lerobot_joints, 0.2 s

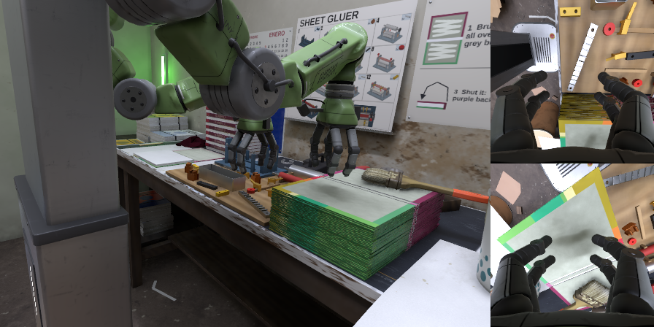R joints -5 -49 88 75 119 149 63, 378 -173 1025, 0 0 -100, 48 88 0, 60, tips 18 -38 147, 18 38 146, -18 38 146, -18 -37 147. L joints -33 -39 66 86 117 151 -30, 327 32 986, 0 0 -100, 100 -1 0, 78, tips 18 47 147, 18 -47 147, -18 -47 147, -18 47 147. Torso joints 824. Base. Camera -201 -540 1185, 64 73 -25, 76 -65 5
{"right_j1.pos": -5.3, "right_j2.pos": -49.3, "right_j3.pos": 87.6, "right_j4.pos": 74.7, "right_j5.pos": 118.8, "right_j6.pos": 148.9, "right_j7.pos": 63.2, "right_grip.pos": 48, "right_thumb_x.pos": 18.4, "right_thumb_y.pos": -38.2, "right_thumb_z.pos": 146.7, "right_index_x.pos": 18.4, "right_index_y.pos": 37.8, "right_index_z.pos": 146.5, "right_middle_x.pos": -18.4, "right_middle_y.pos": 37.8, "right_middle_z.pos": 146.5, "right_ring_x.pos": -18.4, "right_ring_y.pos": -37.5, "right_ring_z.pos": 146.8, "left_j1.pos": -33.3, "left_j2.pos": -38.8, "left_j3.pos": 66.2, "left_j4.pos": 86.4, "left_j5.pos": 117.3, "left_j6.pos": 151.2, "left_j7.pos": -29.9, "left_grip.pos": 61, "left_thumb_x.pos": 18.4, "left_thumb_y.pos": 46.9, "left_thumb_z.pos": 147.0, "left_index_x.pos": 18.4, "left_index_y.pos": -46.6, "left_index_z.pos": 146.9, "left_middle_x.pos": -18.4, "left_middle_y.pos": -46.6, "left_middle_z.pos": 146.9, "left_ring_x.pos": -18.4, "left_ring_y.pos": 46.6, "left_ring_z.pos": 146.9, "t1.pos": 823.9, "forward.pos": 0.0, "left.pos": 0.0, "turn_left.pos": 0.0}

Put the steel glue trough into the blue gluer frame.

{"right_j1.pos": -4.8, "right_j2.pos": -49.9, "right_j3.pos": 87.7, "right_j4.pos": 75.3, "right_j5.pos": 119.0, "right_j6.pos": 148.8, "right_j7.pos": 62.8, "right_grip.pos": 48, "right_thumb_x.pos": 18.4, "right_thumb_y.pos": -38.2, "right_thumb_z.pos": 146.7, "right_index_x.pos": 18.4, "right_index_y.pos": 38.5, "right_index_z.pos": 146.8, "right_middle_x.pos": -18.4, "right_middle_y.pos": 38.5, "right_middle_z.pos": 146.8, "right_ring_x.pos": -18.4, "right_ring_y.pos": -37.8, "right_ring_z.pos": 146.8, "left_j1.pos": -33.8, "left_j2.pos": -38.9, "left_j3.pos": 66.2, "left_j4.pos": 86.6, "left_j5.pos": 117.0, "left_j6.pos": 151.4, "left_j7.pos": -29.6, "left_grip.pos": 62, "left_thumb_x.pos": 18.4, "left_thumb_y.pos": 47.0, "left_thumb_z.pos": 147.2, "left_index_x.pos": 18.4, "left_index_y.pos": -47.0, "left_index_z.pos": 146.9, "left_middle_x.pos": -18.4, "left_middle_y.pos": -47.0, "left_middle_z.pos": 146.9, "left_ring_x.pos": -18.4, "left_ring_y.pos": 47.0, "left_ring_z.pos": 146.9, "t1.pos": 823.9, "forward.pos": 24.3, "left.pos": 6.4, "turn_left.pos": -0.6}
